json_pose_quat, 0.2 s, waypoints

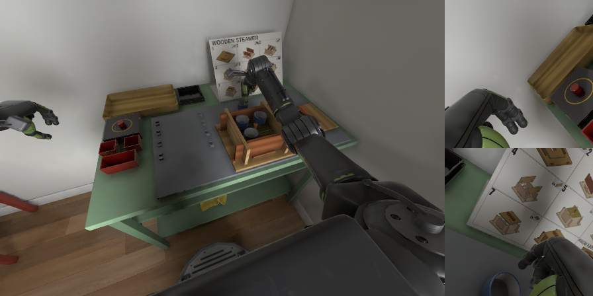R 703 -351 79, 0 -1 -100, 96 -27 0, 44, tips 15 6 124, 15 87 125, 6 44 74, -10 40 66, -22 39 59. L 592 359 194, 32 8 -94, -93 19 -30, 32, tips 15 -23 125, 24 -71 125, 6 -70 125, -10 -40 66, -22 -39 60. Base. Head -19 51. Camera 96 -24 520, 60 -21 -77, -33 -94 0
{"right": {"position": [0.703, -0.351, 0.079], "rotation": [0.003, 0.796, 0.605, -0.005], "gripper": 0.044, "thumb": [0.015, 0.006, 0.124], "index": [0.015, 0.087, 0.125], "middle": [0.006, 0.044, 0.074], "ring": [-0.010, 0.040, 0.066], "little": [-0.022, 0.039, 0.059]}, "left": {"position": [0.592, 0.359, 0.194], "rotation": [0.154, -0.632, 0.756, -0.073], "gripper": 0.032, "thumb": [0.015, -0.023, 0.125], "index": [0.024, -0.071, 0.125], "middle": [0.006, -0.070, 0.125], "ring": [-0.010, -0.040, 0.066], "little": [-0.022, -0.039, 0.060]}, "base": [0.000, 0.000, 0.000], "head": [-0.334, 0.882]}

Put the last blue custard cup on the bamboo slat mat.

{"right": {"position": [0.703, -0.349, 0.069], "rotation": [0.002, 0.795, 0.607, -0.003], "gripper": 0.038, "thumb": [0.015, 0.012, 0.124], "index": [0.015, 0.081, 0.125], "middle": [0.006, 0.044, 0.073], "little": [-0.021, 0.040, 0.059]}, "left": {"middle": [0.006, -0.071, 0.125], "ring": [-0.010, -0.040, 0.065], "little": [-0.021, -0.039, 0.059]}, "head": [-0.333, 0.882]}
